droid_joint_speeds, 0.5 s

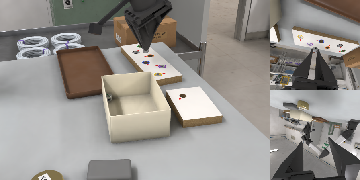R joints 64 -70 166 9 93 -22, 193 -91 125, 48 84 -26, -85 37 -37, 75. L joints -4 28 80 46 95 9, 520 343 78, 42 12 -90, -25 97 1, 14. Camera 387 -382 363, 13 86 -49, 99 -16 -1

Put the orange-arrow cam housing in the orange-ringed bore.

[0.00, 0.00, 0.00, 0.00, 0.00, 0.00, 0.00, -0.26, 0.13, 0.04, -0.31, 0.11, 0.49, 0.95]
